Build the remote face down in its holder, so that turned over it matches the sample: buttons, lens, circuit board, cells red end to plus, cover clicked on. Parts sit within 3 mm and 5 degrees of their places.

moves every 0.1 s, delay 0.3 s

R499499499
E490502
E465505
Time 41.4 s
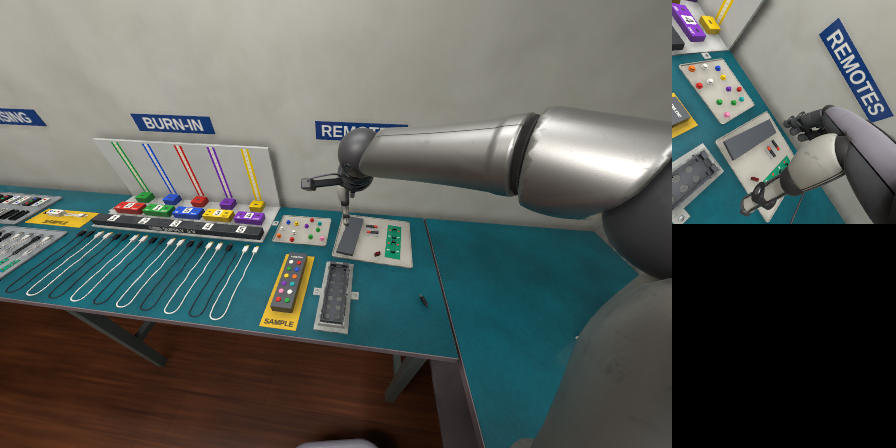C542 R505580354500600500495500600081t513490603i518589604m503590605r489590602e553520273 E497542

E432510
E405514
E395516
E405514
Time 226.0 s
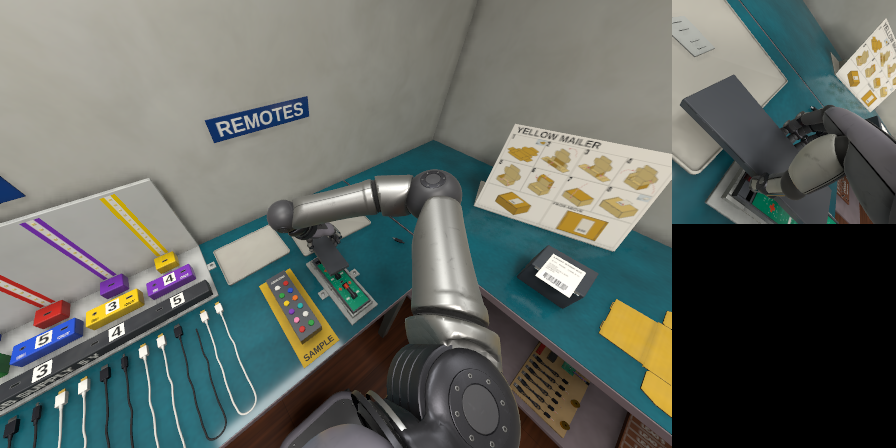C547 R492629346498600500582501557052t514507605i518571606m504571605r490570602e545563324 E464547

R514511474
R507507487
R502503495
hold
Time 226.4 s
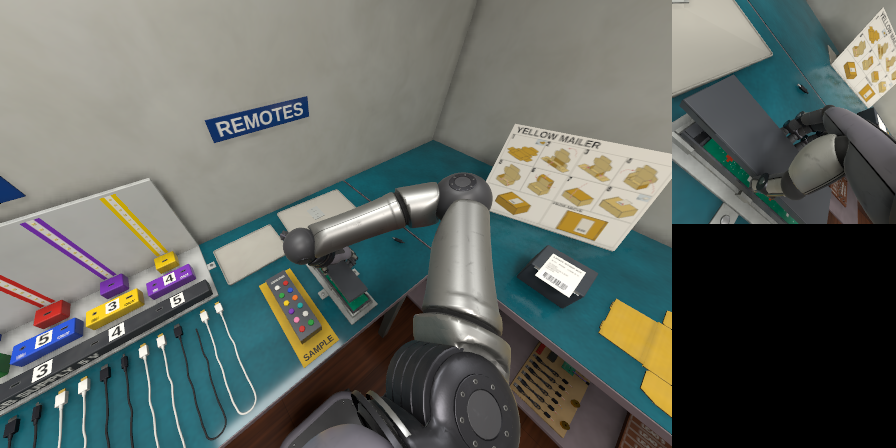C547 R501632331498600500580502560052t514506605i518570606m504571605r490570602e553563322 E464547

hold
hold
R499505499500499499500
R500510499500498499500
R500513499
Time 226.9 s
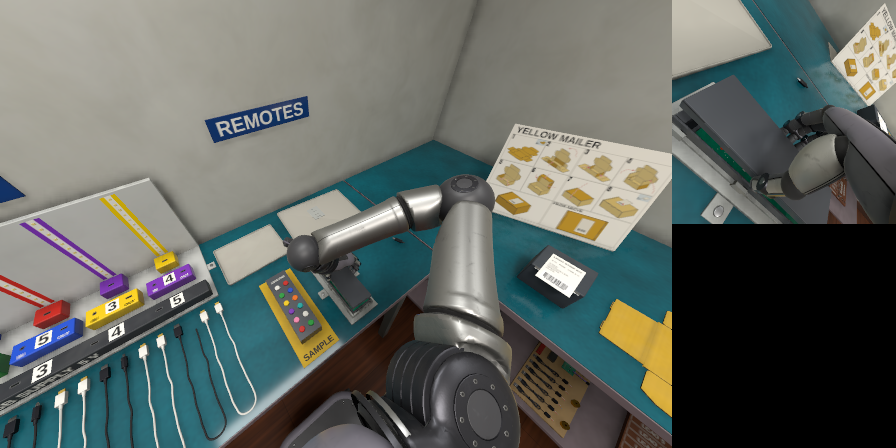C547 R502633330498600499580502560052t514506605i518570606m504571605r490570602e553563322 E464547

R500511499
R499507500
hold
Rt500544486
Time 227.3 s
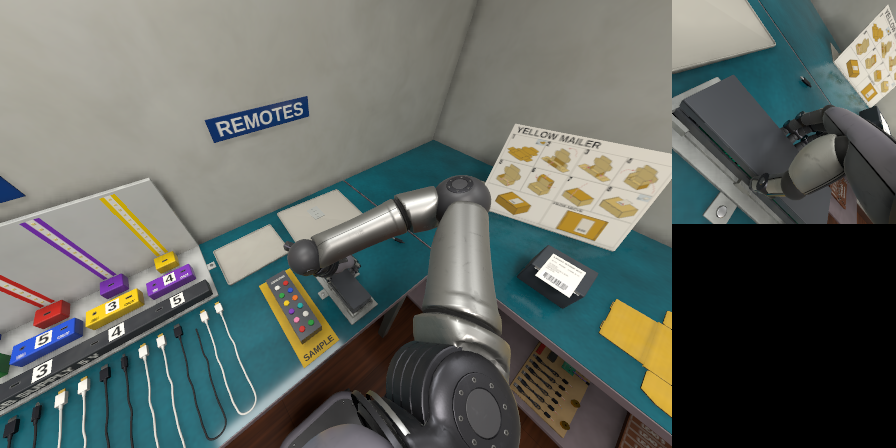C547 R502637330499600499579501561052t514506605i518570606m504571605r490570602e552564322 E464547

hold
hold
R500503499
R500505499
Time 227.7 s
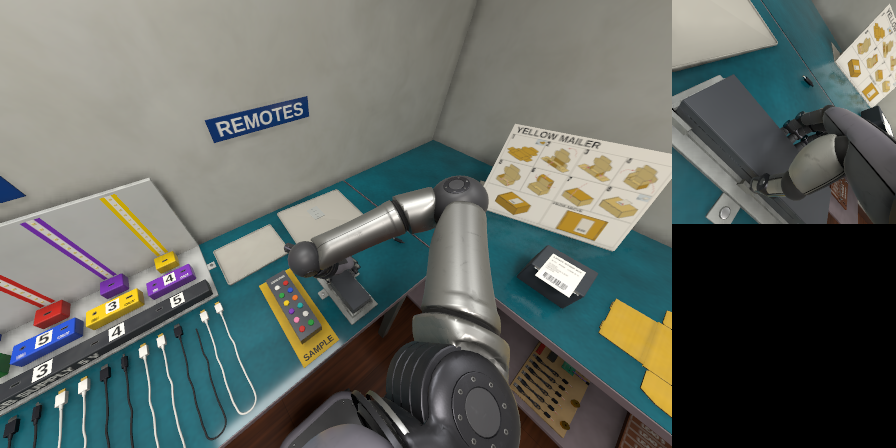C547 R502637330499600499579501561052t513506605i518570606m504571605r490571602e552565323 E464547

R500508499
R500510499
R500510499
Rt504545486i499474494m500486497
R500504499
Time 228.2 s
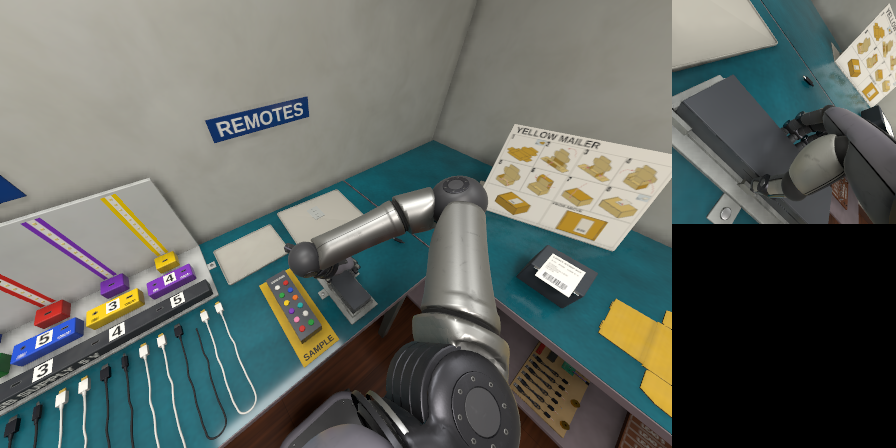C547 R502638331499600500579501561052t512506605i518570606m504570605r490570602e551565323 E464547

R500500499
R500500499
hold
hold
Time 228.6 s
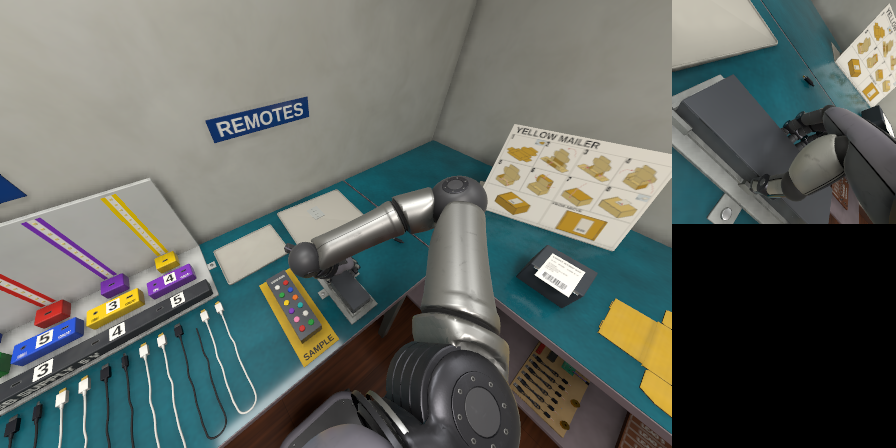C547 R502638331499600500579501561051t513506605i518570605m504570605r490570602e551565323 E464547

Rt502536492i499480497m500489498r500495500
Rt500513500i500493500m500496500r500498500
Rt500499500i500501500m500501500r500501500
Rt500498500i500502500m500502500r500502500
Rt500498500i500503500m500503500r500504500
Rt500497499i500504500m500504500r500505500
Rt500490499i500511500m500511500r500511500
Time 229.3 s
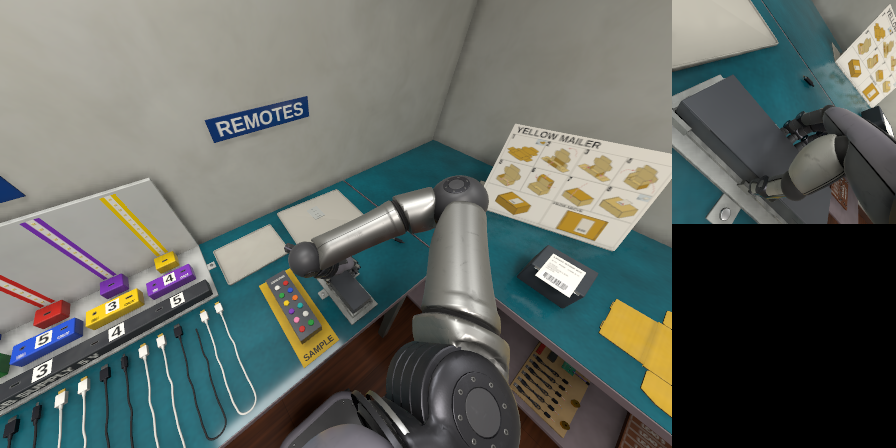C547 R502638330499600499579501561056t513503605i518572605m503572605r490571602e552565323 E464547

R499499499t500485498i500514499m500516500r500513500
Rt500489499i500512499r500510500
Rr500507500
Rr500504500
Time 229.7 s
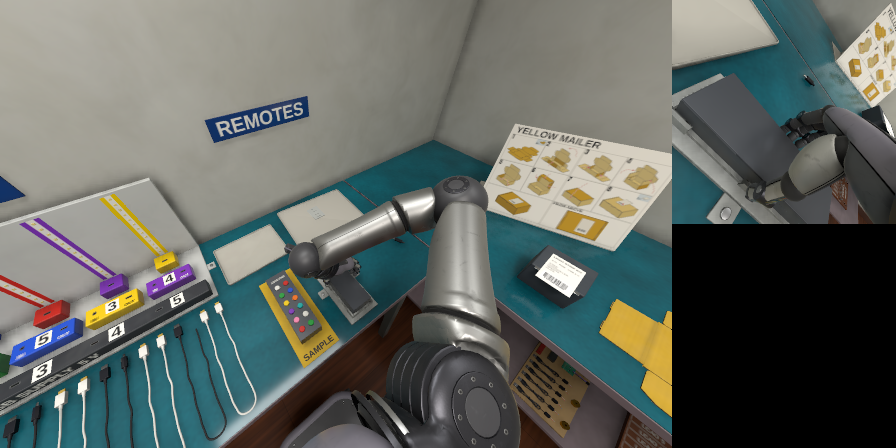C547 R502638330499600499579501561077t513493604i518583606m503583606r490583602e551565323 E464547

Rt500501500
R500497499
R500485499
R499470499
R499454499e510479492
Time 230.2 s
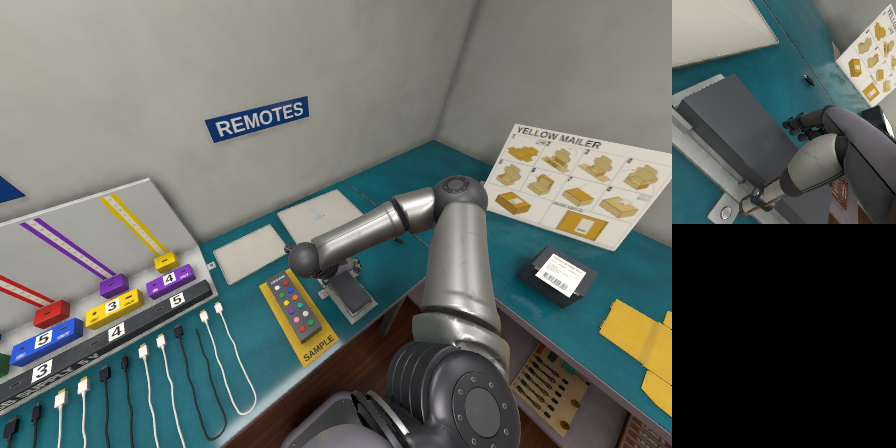C547 R502638330499600499579501561081t513489603i518587605m503589605r489590602e551565323 E464547

R499445499e509467488
R500446499e507464486
R499455499e505467487
R499471499e503478491
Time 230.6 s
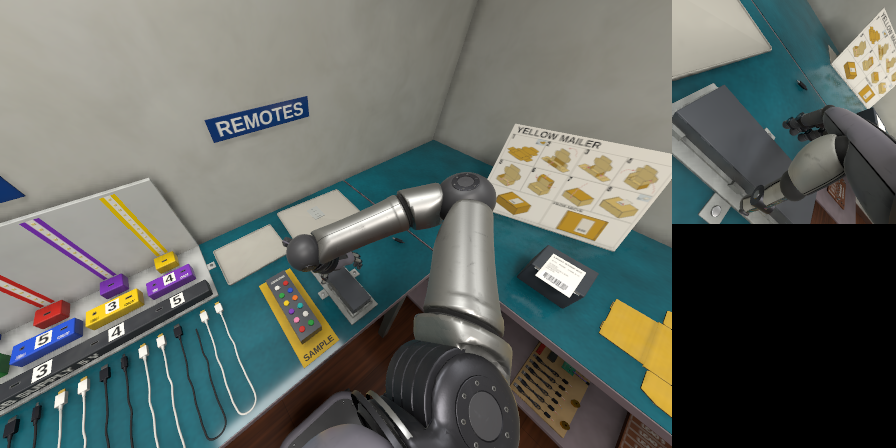C547 R502627330499600499579501561081t513489603i518587605m503589605r489590602e554558320 E464547

Re501488495
R500495500
hold
hold
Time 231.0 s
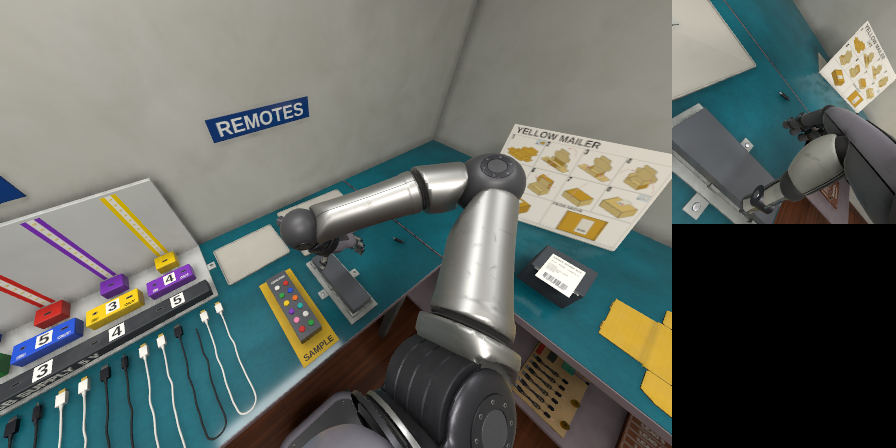C547 R502614330499600499579501561081t513489603i518587605m503589605r489590602e555550317 E464547

hold
hold
R499500499
hold
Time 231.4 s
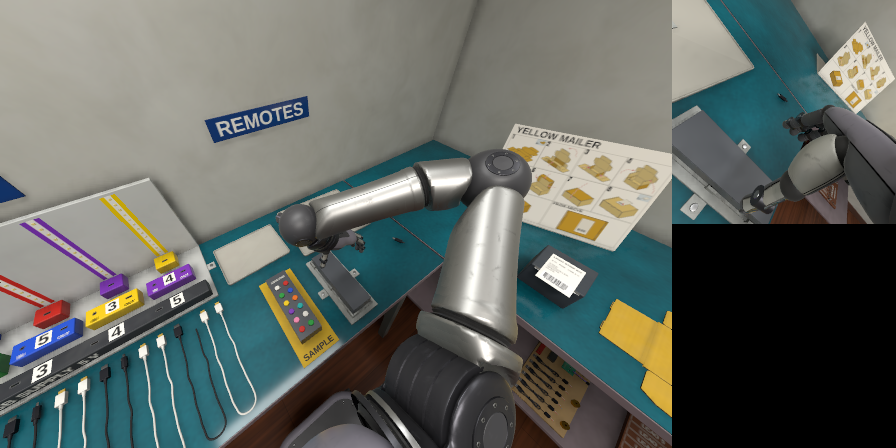C547 R502613330499600499579501561081t513489603i518587605m503589605r489590602e555549316 E464547

hold
hold
hold
hold
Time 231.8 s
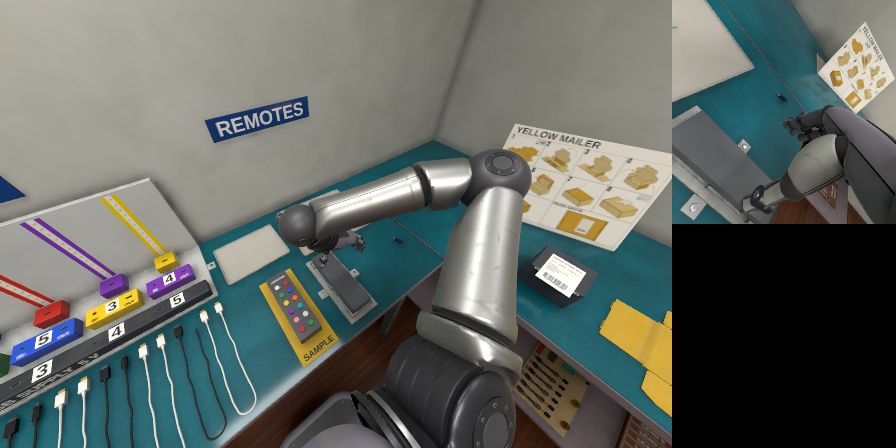C547 R502613330499600499579501561081t513489603i518587605m503589605r489590602e555549317 E464547

hold
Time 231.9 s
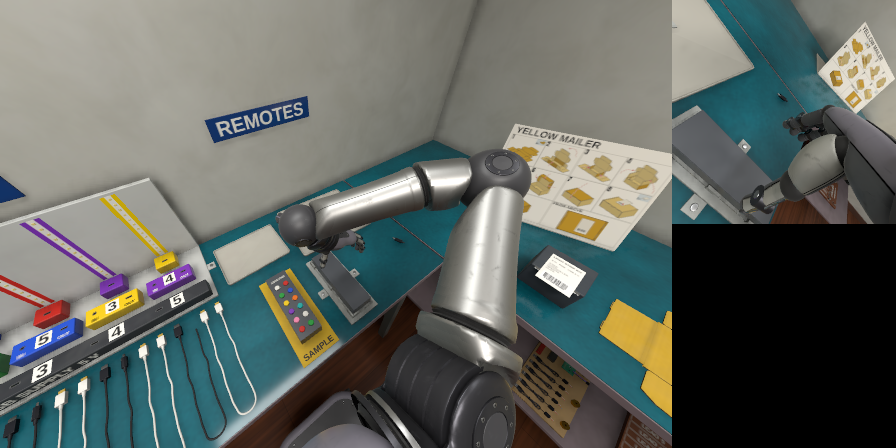C547 R502613330499600499579501561081t513489603i518587605m503589605r489590602e555549317 E464547

hold
hold
hold
hold
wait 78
done
